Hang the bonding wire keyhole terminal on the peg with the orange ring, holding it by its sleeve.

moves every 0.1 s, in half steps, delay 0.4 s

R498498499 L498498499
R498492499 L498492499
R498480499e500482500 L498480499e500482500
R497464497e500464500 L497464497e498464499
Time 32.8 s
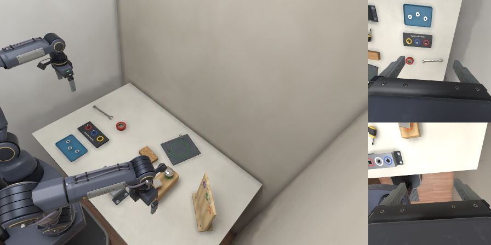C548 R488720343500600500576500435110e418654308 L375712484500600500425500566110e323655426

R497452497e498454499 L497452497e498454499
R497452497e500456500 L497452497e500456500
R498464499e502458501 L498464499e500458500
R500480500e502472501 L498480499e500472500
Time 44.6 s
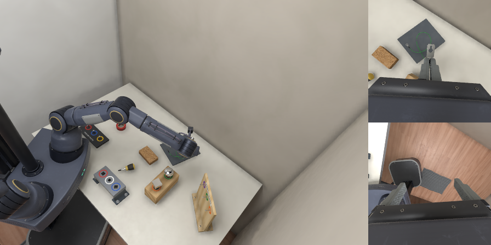C548 R417709274500600500481500402110e352642317 L536750426515581557597500475002e457680420

L505490417528546479500
L505488415526546475500
L503490413525544474500
L503490408522544471500
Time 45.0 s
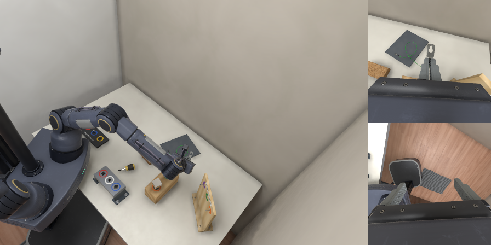C548 R417709274500600500481500402110e352642317 L537748410543563565584500445002e450677406

L502494402520544470500
L502496396519546469500
L501504393514544468500
L504516388512544468500
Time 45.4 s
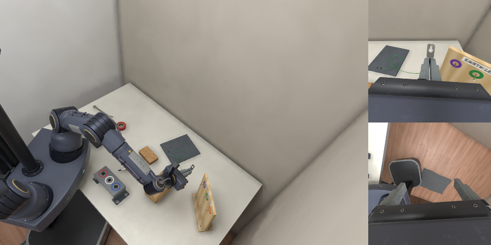C548 R417709274500600500481500402110e352642317 L538746391571541557562500422002e442677393

L508536389509538471500
L512554400507532477500
L514564431502518486500
L515568460
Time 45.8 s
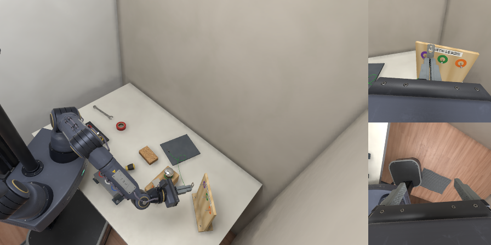C548 R417709274500600500481500402110e352642317 L539747369593517534534500406002e433684378

L514556486
L510540498
L505520504
L500506503
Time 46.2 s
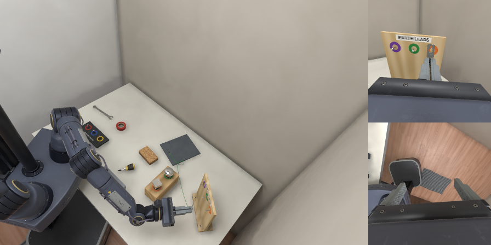C548 R417709274500600500481500402110e352642317 L542758350599502516516500401002e432702369

hold
hold
hold
hold
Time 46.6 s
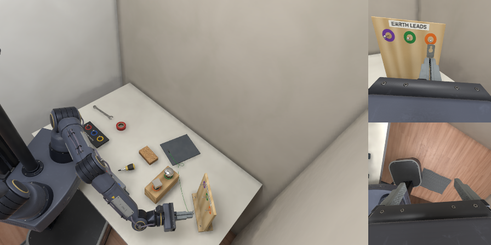C548 R417709274500600500481500402110e352642317 L544766349599502516516500401002e435712369

L498498506
hold
L499498504
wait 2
L512494505501502498500
L529490506500502497500
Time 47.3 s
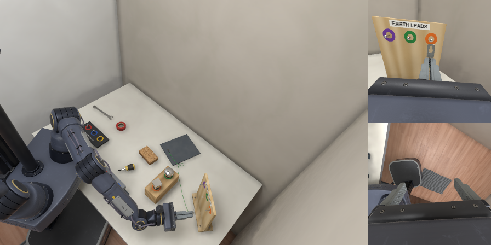C548 R417709274500600500481500402110e352642317 L544766349599502516516500401002e435712369

L540490508501500496500
L540490508501500496500
L533492507
L526494506
L517498504
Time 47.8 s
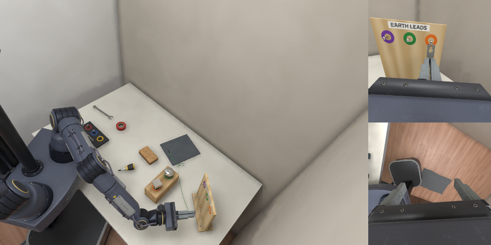C548 R417709274500600500481500402110e352642317 L547765350599501516516500401002e437713370

L510498503
hold
hold
hold
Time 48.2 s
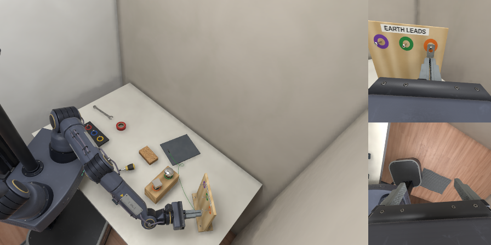C548 R417709274500600500481500402110e352642317 L554764351599499516516500401002e441718373

L502498504
L505498504
L506498505
L506498505
L507498504
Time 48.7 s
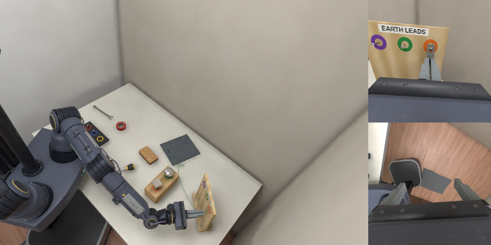C548 R417709274500600500481500402110e352642317 L556764351599499516516500401002e442719374

L507498504
L509498505
L509498505
L507502504
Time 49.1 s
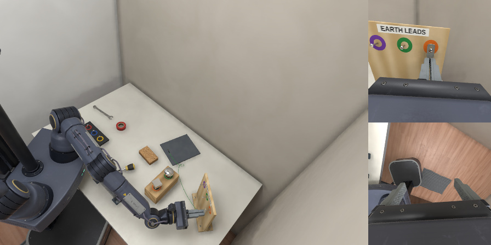C548 R417709274500600500481500402110e352642317 L557764352599499516516500401002e443720375

L503506503
L499506502
L499506502
L499504502
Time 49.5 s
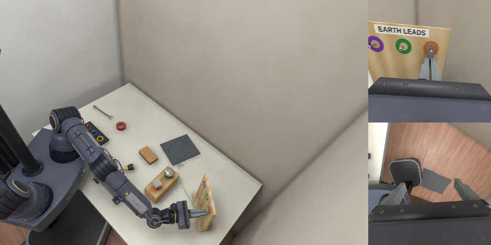C548 R417709274500600500481500402110e352642317 L560764352599499516516500401002e445721376

L499504504
hold
hold
hold
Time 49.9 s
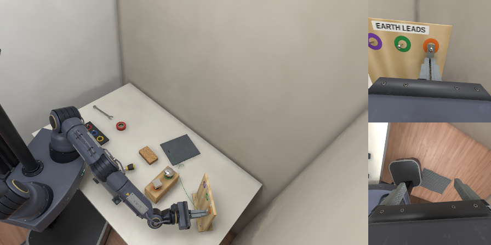C548 R417709274500600500481500402110e352642317 L560765352599499516516500401002e445723376

L497498503498500499522
hold
L497498503500500500500
hold
hold
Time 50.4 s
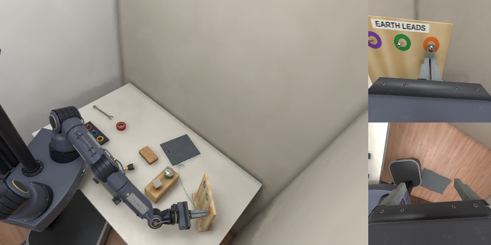C548 R417709274500600500481500402110e352642317 L560766352599499516516500401002e445724377

L499498502
L490498499500500500540
L474498499500500500540
L457492495498500499532
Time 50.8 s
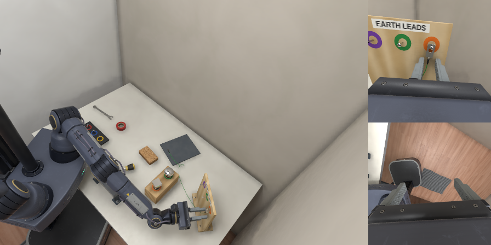C548 R417709274500600500481500402110e352642317 L560766352599499516516500401024e445724376

L440488493
L431484491500500500500
L428478492
L438474492
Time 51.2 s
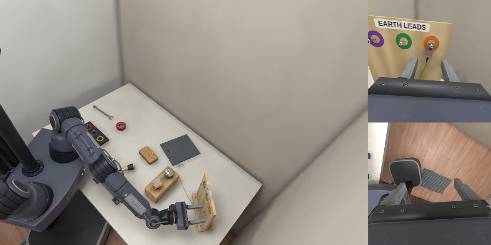C548 R417709274500600500481500402110e352642317 L558766352599499515515500401053e444722375

L451476495
L467482498
L484490500
hold
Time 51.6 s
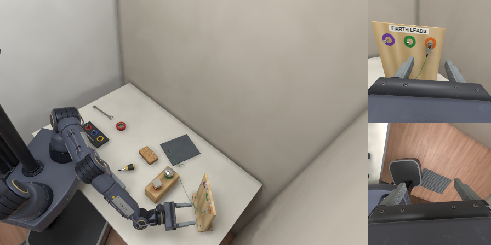C548 R417709274500600500481500402110e352642317 L543763349599499515515500401070e435712368

hold
hold
hold
hold
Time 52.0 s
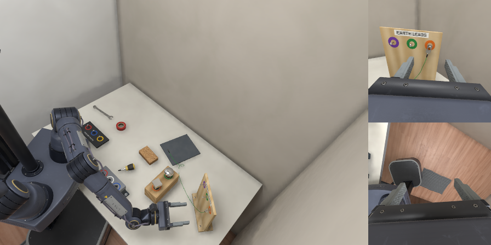C548 R417709274500600500481500402110e352642317 L538760348599499515515500401070e429707366

hold
hold
hold
hold
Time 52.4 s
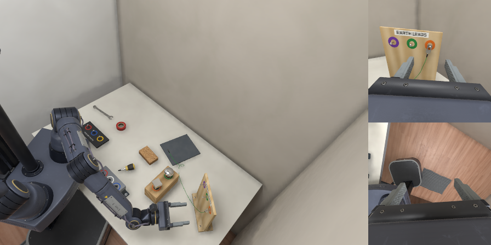C548 R417709274500600500481500402110e352642317 L538760348599499515515500401070e429707366

hold
hold
hold
hold
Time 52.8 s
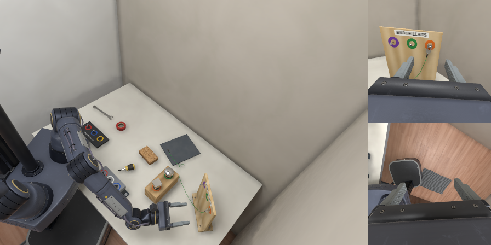C548 R417709274500600500481500402110e352642317 L538760348599499515515500401070e429707366

done
